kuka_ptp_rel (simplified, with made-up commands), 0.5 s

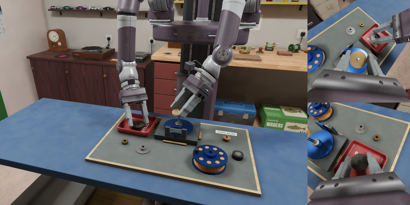R joints 8 54 47 73 129 35 8, 514 -148 40, 51 39 -77, 60 -80 0, 49. L joints -12 30 76 50 105 27 39, 501 -6 105, 37 -52 -77, -82 -58 1, 49. Torso joints 886. Base. Camera 1166 93 441, -87 -25 -42, -28 96 1

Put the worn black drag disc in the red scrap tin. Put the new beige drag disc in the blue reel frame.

R: PTP_REL {A1 0.14, A2 0.95, A3 -0.07, A4 -0.77, A5 -0.03, A6 0.08, A7 -0.13}
R: GRIP(40.9)
L: PTP_REL {A1 0.03, A2 1.98, A3 0.45, A4 -1.92, A5 0.97, A6 0.15, A7 -1.11}
L: GRIP(41.0)
